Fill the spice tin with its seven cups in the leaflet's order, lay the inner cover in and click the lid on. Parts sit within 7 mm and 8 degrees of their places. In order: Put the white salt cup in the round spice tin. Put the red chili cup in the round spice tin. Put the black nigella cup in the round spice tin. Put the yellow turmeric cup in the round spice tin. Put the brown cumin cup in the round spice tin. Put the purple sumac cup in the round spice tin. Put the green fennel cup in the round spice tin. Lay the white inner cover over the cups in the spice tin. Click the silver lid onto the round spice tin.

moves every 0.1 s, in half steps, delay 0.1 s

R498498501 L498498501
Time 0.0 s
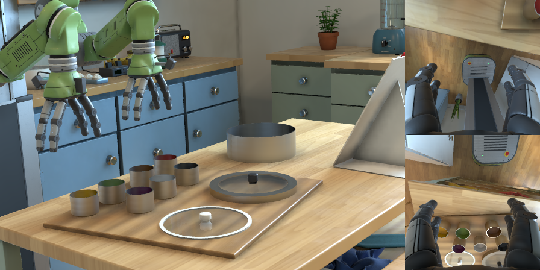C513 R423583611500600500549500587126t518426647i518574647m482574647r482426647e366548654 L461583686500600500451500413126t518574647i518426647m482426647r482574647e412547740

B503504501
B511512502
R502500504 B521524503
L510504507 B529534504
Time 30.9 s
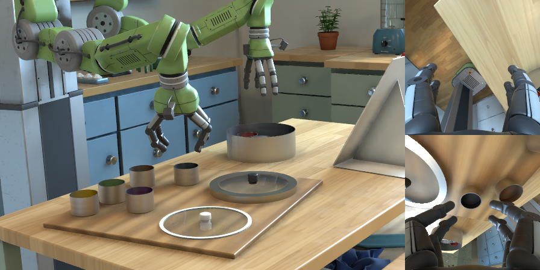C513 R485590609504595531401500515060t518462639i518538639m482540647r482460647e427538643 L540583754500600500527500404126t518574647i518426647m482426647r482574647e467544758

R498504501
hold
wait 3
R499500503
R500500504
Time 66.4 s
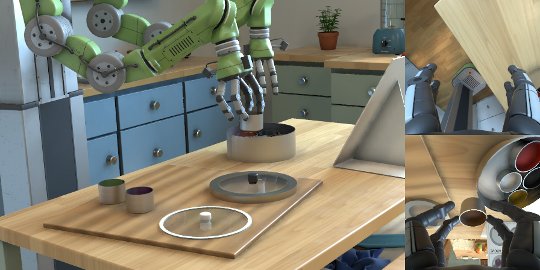C513 R524583656522596482561501579060t518462639i518538639m482534648r482468648e440554670 L541583754500600500527500404126t518574647i518426647m482426647r482574647e467543758

R545496544502530499500
R537498536501524497500
R531500530501520497500
R521506524502516499500
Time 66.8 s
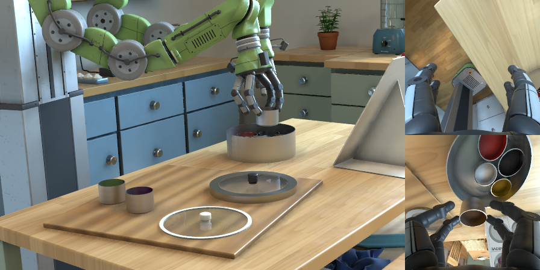C513 R534582664517596479576501565060t518462639i518538639m482534648r482468648e452548675 L541583754500600500527500404126t518574647i518426647m482426647r482574647e467543758

R516512517502512499500
R506516508
R500514500
R496508500499500498500
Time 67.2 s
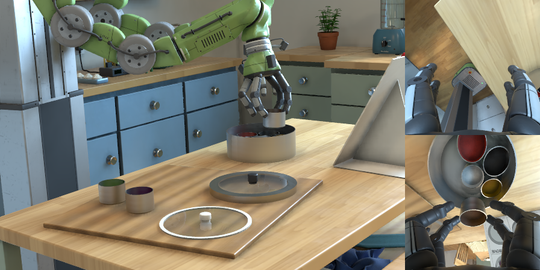C513 R539585669515596478583500556060t518462639i518538639m482534648r482468648e456546677 L541583754500600500527500404126t518574647i518426647m482426647r482574647e467543758

R497502499
R497500499
hold
hold
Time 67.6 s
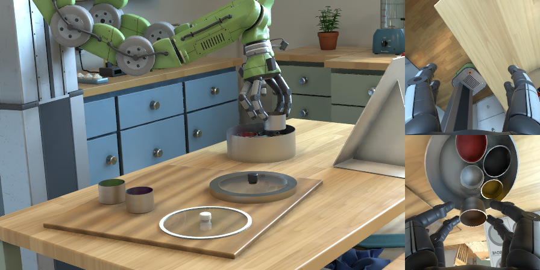C513 R539587669515596477583500556060t518462639i518538639m482534648r482468648e455546677 L540583754500600500527500404126t518574647i518426647m482426647r482574647e467543758

hold
hold
R495496498
hold
hold
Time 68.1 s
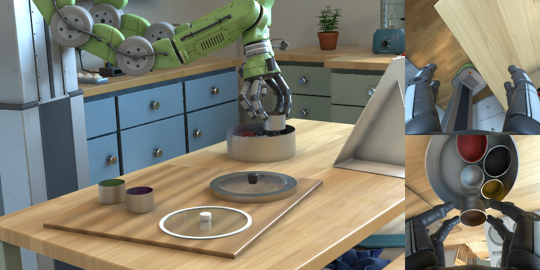C513 R539586669515596477583500556060t518462639i518538639m482534648r482468648e455547677 L541583754500600500527500404126t518574647i518426647m482426647r482574647e467543758

hold
R495508498
R493518494501500497500
R495528493
R498532494501500497500
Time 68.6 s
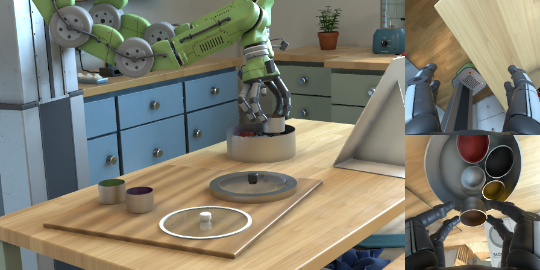C513 R539589669516596477583499556060t518462639i518538639m482534648r482468648e454548677 L541583754500600500527500404126t518574647i518426647m482426647r482574647e467543758

R498532496
R499528498
R498530501
R497532499
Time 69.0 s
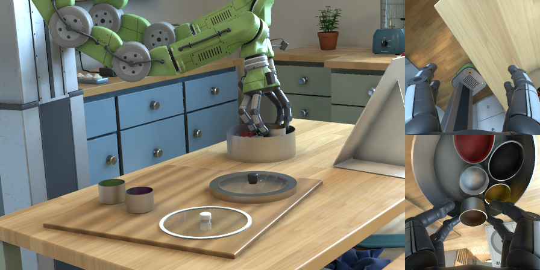C513 R539596668517596478583499556060t518462639i518538639m482534648r482468648e453550676 L541583754500600500527500404126t518574647i518426647m482426647r482574647e467543758

R498530501
R500524500
R500516500
R500508500
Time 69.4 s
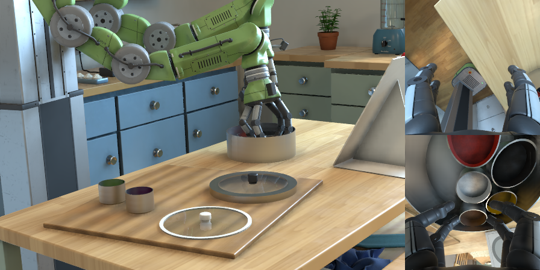C513 R539602668517596478583499556060t518462639i518538639m482534648r482468648e452551676 L541583754500600500527500404126t518574647i518426647m482426647r482574647e467543758

hold
hold
hold
Rm500506500r500490500
Rm500509500r500489500
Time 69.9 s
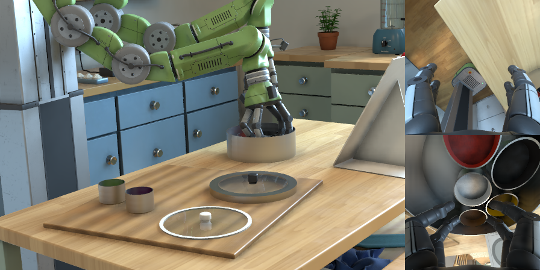C513 R540604668517596478583498556060t518462639i518538639m482534648r482468648e452551676 L541583754500600500527500404126t518574647i518426647m482426647r482574647e467543758

Rm500511500r500488500
Rm500503500r500495500
Rm500498500r500499500
Rm500493499r500502499
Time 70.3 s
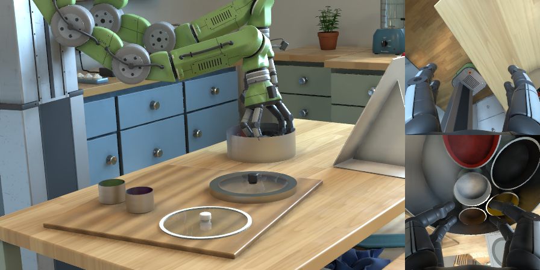C513 R540604668517596478583498556060t518462639i518538639m482542648r482459648e452551676 L541583755500600500527500404126t518574647i518426647m482426647r482574647e467543758

Rm500494500r500504499
Rm500497500r500505499
Rm500501500r500501500
Rm500502499r500499500
Rm500502499r500498500
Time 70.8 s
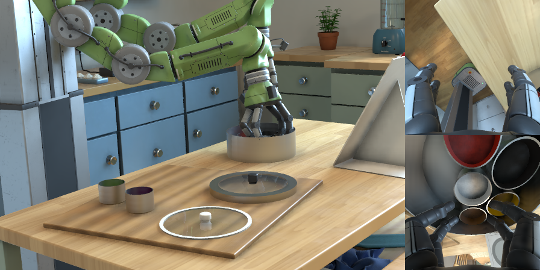C513 R540604668517596478583498556060t518462639i518538639m482537648r482463647e452551676 L540583754500600500527500404126t518574647i518426647m482426647r482574647e467543758

hold
R497496499m500501499
R497480499498500501500
R497460497
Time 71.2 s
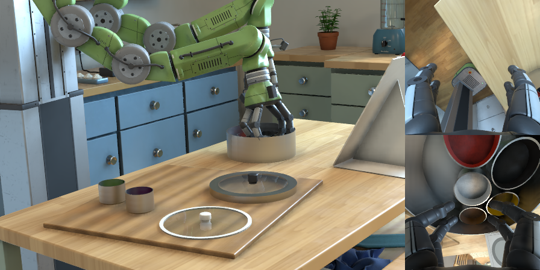C513 R540603668517596478583499556060t518462639i518538639m482538647r482461647e452551676 L541583754500600500527500404126t518574647i518426647m482426647r482574647e467543758

R493434494498500501500m500501500r500499500
R485418487
R466428462
R446452436
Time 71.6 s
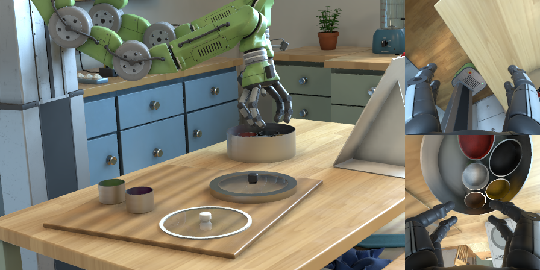C513 R539591667517596477583499556060t518462639i518538639m482539647r482461647e453549676 L541583754499600500527500404126t518574647i518426647m482426647r482574647e467543758

R433476420
R428490414
R428498414499502503500
R428500416
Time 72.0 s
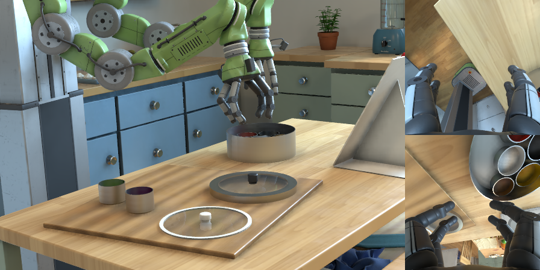C513 R526584652517596477583499556060t518462639i518538639m482539647r482461647e444554670 L540583754499600500527500404126t518574647i518426647m482426647r482574647e467543758

R428500416498502501500
R428500416
R428500416
R428500416
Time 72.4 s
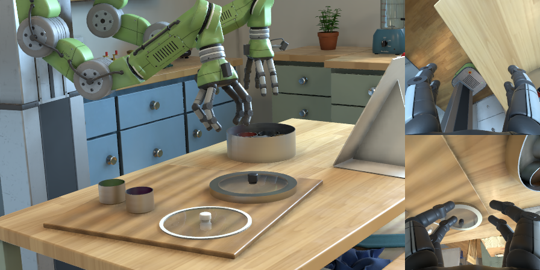C513 R511584634517596477583499556060t518462639i518538639m482539647r482461647e432558664 L541583754499600500527500404126t518574647i518426647m482426647r482574647e467543758

R428500414498502501500
R428500414
R429500417
R429500417
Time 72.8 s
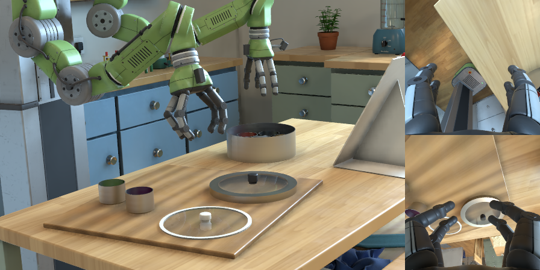C513 R494584613517596476583499555060t518462639i518538639m482539647r482461647e423560660 L540583754500600500527500404126t518574647i518426647m482426647r482574647e467543758

R429500417496502502500
R427500418
R429498417
R430498419
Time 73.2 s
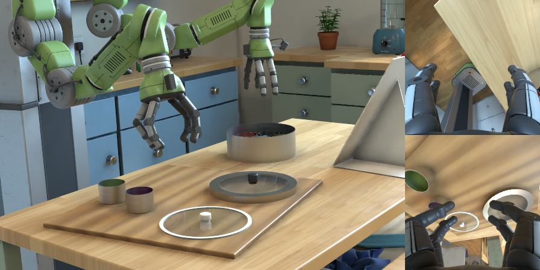C513 R479584595517595475584500555060t518462639i518538639m482539647r482461647e417561656 L540583754500600500527500404126t518574647i518426647m482426647r482574647e467543758

R435500426
R443502433
R448506442497502499500
R458512453
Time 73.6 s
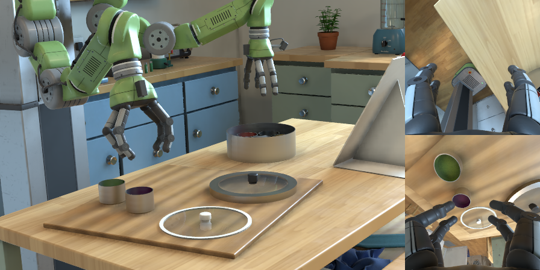C513 R465585579517595475584500554060t518462639i518538639m482539647r482461647e415561650 L540583754500600500527500404126t518574647i518426647m482426647r482574647e467543758

R471518469
R484526483
R493524494
R496518502
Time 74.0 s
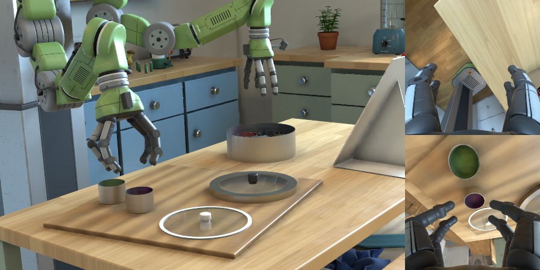C513 R460590573517595474584500554060t518462639i518538639m482539647r482461647e413562648 L540583754500600500527500404126t518574647i518426647m482426647r482574647e467543758

R499508503
R498504501
hold
hold
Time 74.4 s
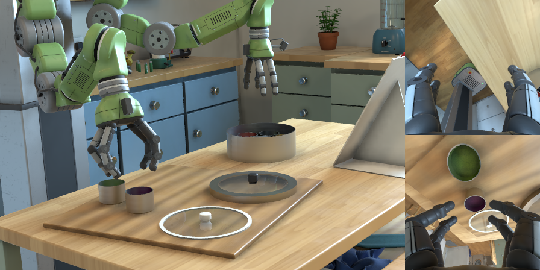C513 R460592573517595474584500554060t518462639i518538639m482539647r482461647e412563649 L540583754500600500527500404126t518574647i518426647m482426647r482574647e467543758

hold
hold
R499498503
R500498504
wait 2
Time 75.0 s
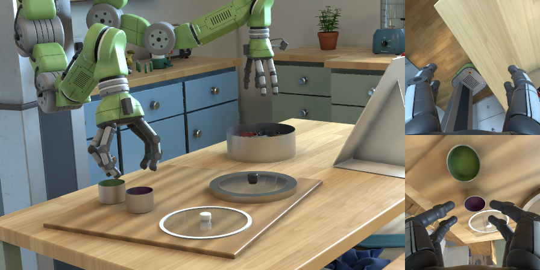C513 R460592573517595474584500554060t518462639i518538639m482539647r482461647e412563649 L540583754500600500527500404126t518574647i518426647m482426647r482574647e467543758

hold
R505514502
R510530502
R507540501
R503542501
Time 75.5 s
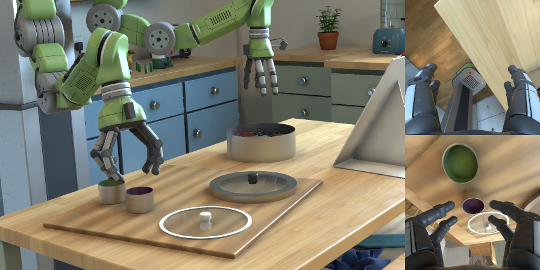C513 R461595573517595474584500554060t518462639i518538639m482539647r482461647e412563650 L540583754500600500527500404126t518574647i518426647m482426647r482574647e467543758

R499534503
R499522503
R498512501
R498504501
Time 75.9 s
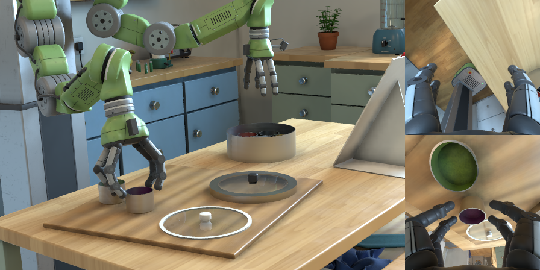C513 R462603573517595474584500554060t518462639i518538639m482539647r482461647e411565651 L540583754500600500527500404126t518574647i518426647m482426647r482574647e467543758

hold
R499500503
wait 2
Rm500490500r500508500
Rm500491500r500509500
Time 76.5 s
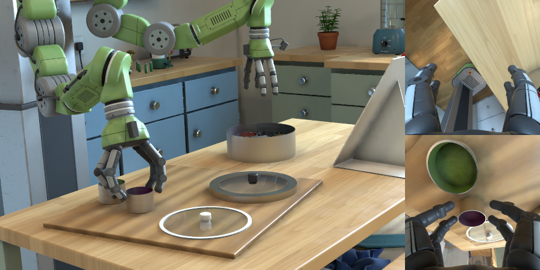C513 R462603573517595474584500554060t518462639i518538639m482539647r482461647e411565651 L540583754500600500527500404126t518574647i518426647m482426647r482574647e467543758

Rm500491500r500509500
Rm500492500r500509500
Rm500492500r500510499
hold
hold
Rm500492499
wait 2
R498482501
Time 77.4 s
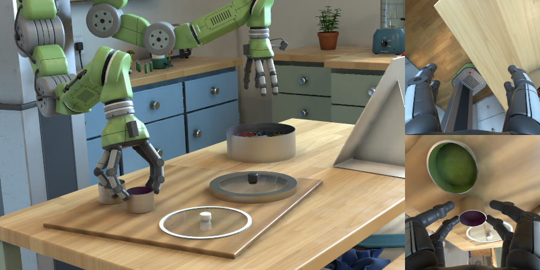C513 R462603573517595474584500554060t518462639i518538639m482533648r482467648e411565651 L540583754500600500527500404126t518574647i518426647m482426647r482574647e467543758

R498462501
R498440501
R498428501
R500436500
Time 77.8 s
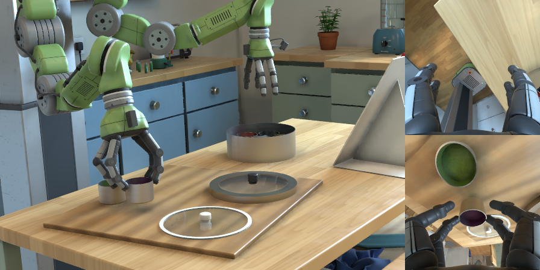C513 R462596573517595474584500554060t518462639i518538639m482533648r482467648e412564650 L540583754500600500527500404126t518574647i518426647m482426647r482574647e467543758

R500456500
R498476501
hold
hold
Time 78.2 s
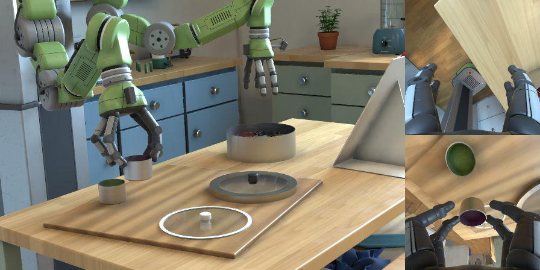C513 R462586573517595474584500554060t518462639i518538639m482533648r482467648e414561647 L540583754500600500527500404126t518574647i518426647m482426647r482574647e467543758

hold
R509498516500504500500
R521496534500510500500
R537496556500516500500
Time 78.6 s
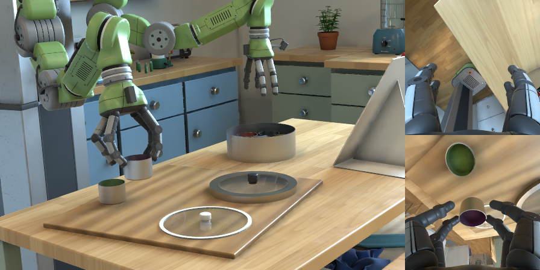C513 R462586573517595474584500554060t518462639i518538639m482533648r482467648e414561648 L540583754500600500527500404126t518574647i518426647m482426647r482574647e467543758

R551494572500522500500
R558494584501526502500
R560494587503526501500
R560496587502526499500
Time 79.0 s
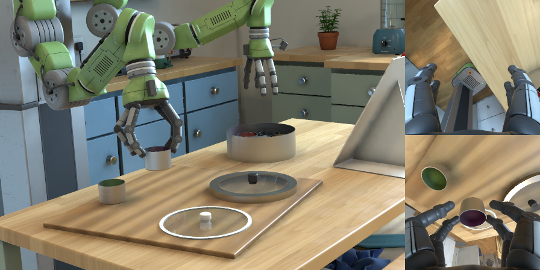C513 R471586586513595472591500541060t518462639i518538639m482533648r482467648e417562654 L540583754500600500527501404126t518574647i518426647m482426647r482574647e467543758

R560496587502526499500
R560494587502526499500
R560494587502526499500
R562494587502526499500
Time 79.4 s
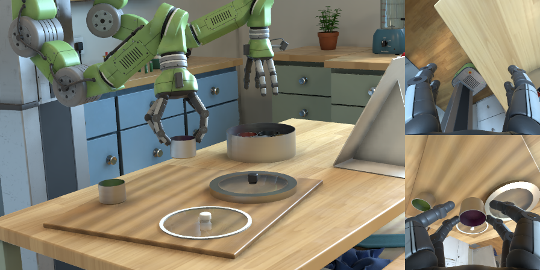C513 R486585608505595470598500520060t518462639i518538639m482533648r482467648e423560659 L540583754500600500527501404126t518574647i518426647m482426647r482574647e467543758

R560494587502526499500
R560492587502526499500
R560494587504524498500
R560494587504524498500
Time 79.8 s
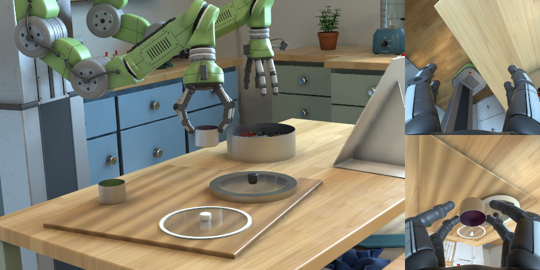C513 R498584624500595470600500502060t518462639i518538639m482533648r482467648e433556663 L540583754500600500527500404126t518574647i518426647m482426647r482574647e467543758

R559494586502526499500
R559492586502526499500
R557492586501526497500
R555494581501524497500
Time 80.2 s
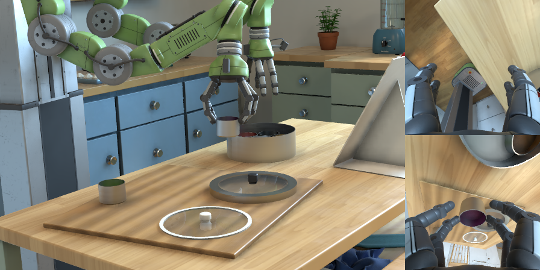C513 R513583646493596472598501480060t518462639i518538639m482533648r482467648e445549669 L541583754500600500527500404126t518574647i518426647m482426647r482574647e467543758

R548494571503520497500
R542496560503518497500
R533500551502516499500
R525506537502512499500
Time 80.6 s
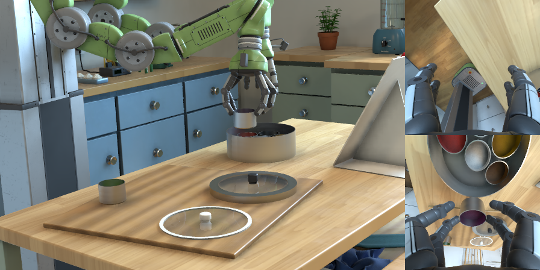C513 R525582662489596474593500463060t518462639i518538639m482533648r482467648e457542675 L541583755500600500527500404126t518574647i518426647m482426647r482574647e467543758

R517512525503508497500
R507516512
R499514503
R495508498
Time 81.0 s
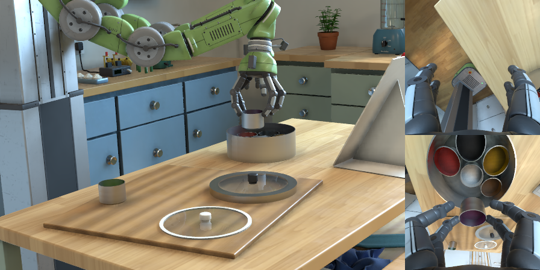C513 R530585669488596475590500457060t518462639i518538639m482533648r482467648e462541678 L541583754500600500527500404126t518574647i518426647m482426647r482574647e467543758

R495504498
Re498472501
R497498499
hold
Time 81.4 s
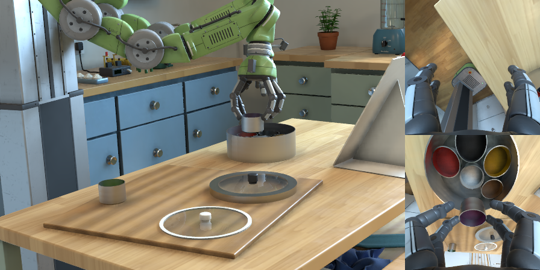C513 R529587669488596475590500457060t518462639i518538639m482533648r482467648e461543677 L540583754500600500527500404126t518574647i518426647m482426647r482574647e467543758

hold
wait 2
R495496498
hold
R495498498
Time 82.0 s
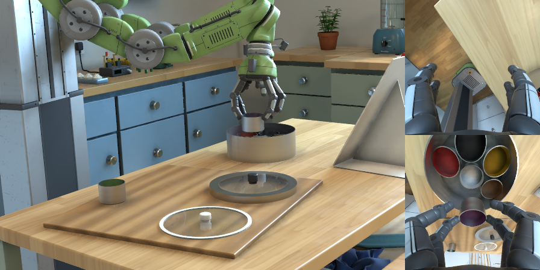C513 R529587668488596475590500457060t518462639i518538639m482533648r482467648e461542677 L541583754500600500527500404126t518574647i518426647m482426647r482574647e467543758

hold
hold
hold
R494508502498500501500
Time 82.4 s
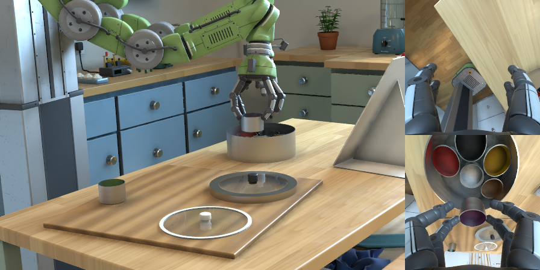C513 R529587668488596475590500457060t518462639i518538639m482533648r482467648e461543677 L541583754500600500527500404126t518574647i518426647m482426647r482574647e467543758

R493518503
R494526501497500499500
R494530496
R494530496
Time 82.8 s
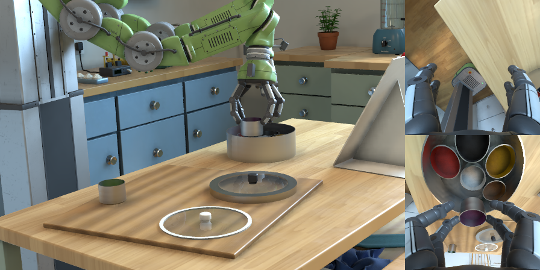C513 R529590669488596474590500457060t518462639i518538639m482533648r482467648e460544678 L541583754500600500527500404126t518574647i518426647m482426647r482574647e467543758

R497528497
R497530499
R497532499
R497530499
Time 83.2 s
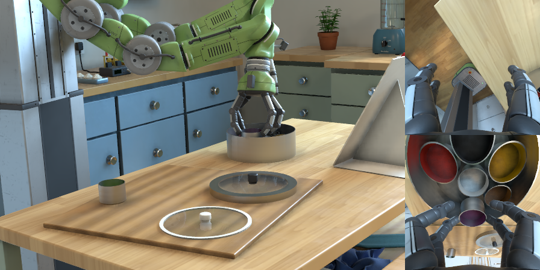C513 R528597668488596474590500457060t518462639i518538639m482533648r482467648e459546678 L541583754500600500527500404126t518574647i518426647m482426647r482574647e467543758

R499524498
R498516496
R498508496
hold
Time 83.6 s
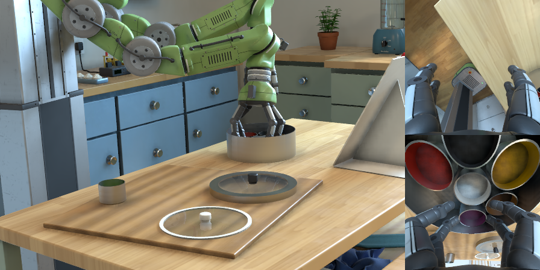C513 R529603668488596474590500457060t518462639i518538639m482533648r482467648e459547677 L541583754500600500527500404126t518574647i518426647m482426647r482574647e467543758

hold
hold
Rm500509500r500491500
Rm500511500r500489500
Rm500511500r500489500
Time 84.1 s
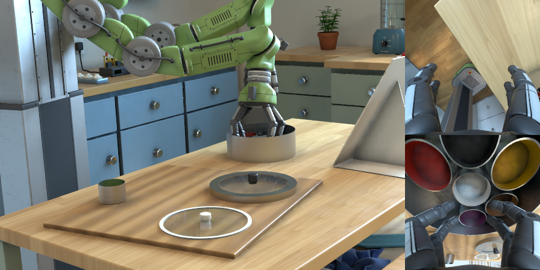C513 R529604668488596474590499457060t518462639i518538639m482536648r482464648e459547677 L541583754500600500527500404126t518574647i518426647m482426647r482574647e467543758

Rm500504500r500496500
Rm500498499r500503499
Rm500495499r500506499
Rm500493499
Rm500498500r500502500
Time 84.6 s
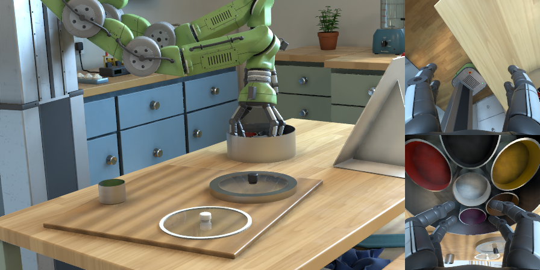C513 R529604668488596474590499457060t518462639i518538639m482540647r482461647e459547677 L541583754500600500527500404126t518574647i518426647m482426647r482574647e467543758

Rm500501500r500499500
Rr500498500
Rm500502500
hold
R497496499
R497480499
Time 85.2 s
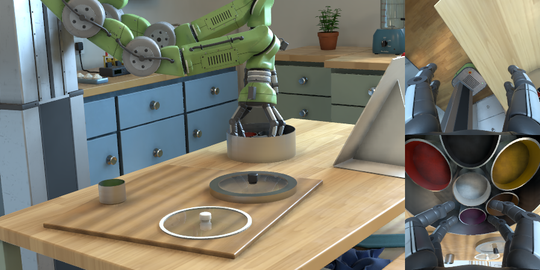C513 R529604668488596474590499457060t518462639i518538639m482539647r482461647e459547677 L541583754500600500527500404126t518574647i518426647m482426647r482574647e467543758

R496458500
R494434496501498502500
R489418490501492502500
R478428475500480500500
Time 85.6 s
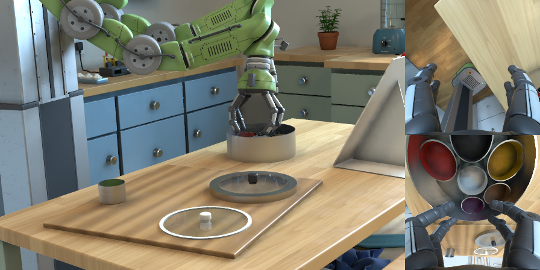C513 R529593667489596474591500459060t518462639i518538639m482539647r482461647e459546677 L541583754499600500527500404126t518574647i518426647m482426647r482574647e467543758

R465452461498470501500
R460476454499466503500
R460490452499464503500
R460498452499462503500
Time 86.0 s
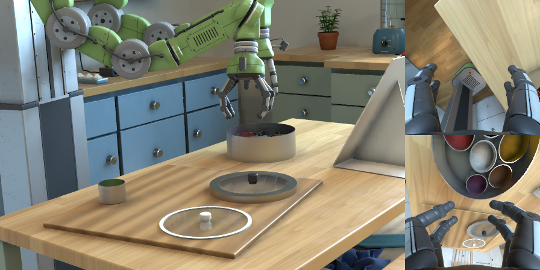C513 R522584659495596472598499480060t518462639i518538639m482539647r482461647e453548674 L540583754499600500527500404126t518574647i518426647m482426647r482574647e467543758

R461500451499462503500
R462500453498464501500
R461498451498464501500
R460498452498464501500
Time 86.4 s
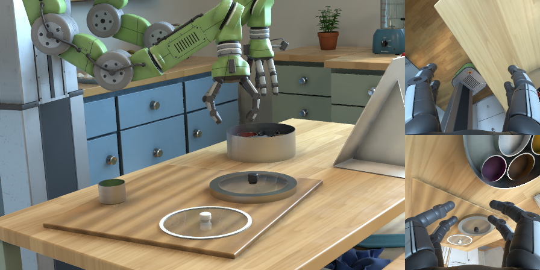C513 R514584649503596471600499509060t518462639i518538639m482539647r482461647e443554670 L541583754499600500527500404126t518574647i518426647m482426647r482574647e467543758

R460500454498464501500
R460500454498464501500
R460500454501464502500
R460500454501464502500
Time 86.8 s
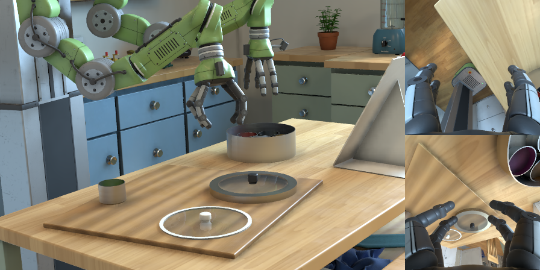C513 R507584640510596472595499533060t518462639i518538639m482539647r482461647e433559667 L540583754499600500527500404126t518574647i518426647m482426647r482574647e467543758

R460500454498464501500
R459500455498464501500
R459500457500464500500
R459498457500464500500
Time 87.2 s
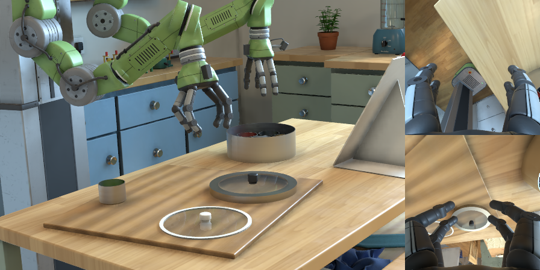C513 R498584629518596477580500560060t518462639i518538639m482539647r482461647e424562664 L540583754500600500527500404126t518574647i518426647m482426647r482574647e467543758

R459498455500464500500
R459500455500464500500
R457500457500464500500
R457498457497464499500
